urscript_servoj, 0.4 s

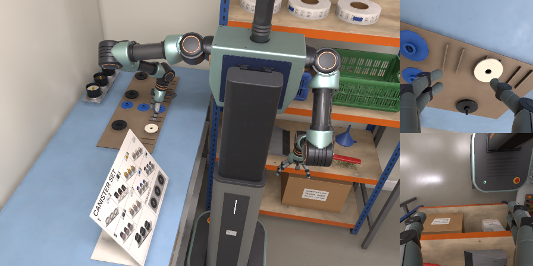R joints -42 5 106 4 -63 -89, 146 -259 736, 1 0 -100, 0 100 0, 126, tips 0 -75 146, 12 74 147, -12 74 147. L joints -47 81 126 44 -71 63, 240 454 930, -7 25 -97, -96 -28 0, 76, tips 0 47 146, 12 -46 147, -12 -46 147. Torso joints 845. Base. Camera -1157 26 2070, 75 10 -66, 17 -99 3
servoj([-0.7391, 0.0864, 1.8440, 0.0749, -1.0977, -1.5455]) # right
rq_move(0) # right
set_thumb([0.000, -0.075, 0.146]) # right
set_index([0.012, 0.074, 0.147]) # right
set_middle([-0.012, 0.074, 0.147]) # right
servoj([-0.8194, 1.4119, 2.2013, 0.7738, -1.2471, 1.0948]) # left
rq_move(102) # left
set_thumb([0.000, 0.047, 0.146]) # left
set_index([0.012, -0.046, 0.147]) # left
set_middle([-0.012, -0.046, 0.147]) # left
set_torso([0.845])
set_base([0.000, 0.000, 0.0000])

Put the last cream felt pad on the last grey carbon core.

servoj([-0.7204, 0.0856, 1.8350, 0.0752, -1.1128, -1.5469]) # right
servoj([-0.7620, 1.3335, 2.1865, 0.7672, -1.3112, 1.0224]) # left
set_middle([-0.012, -0.047, 0.147]) # left
set_base([-0.059, 0.000, -0.0001])
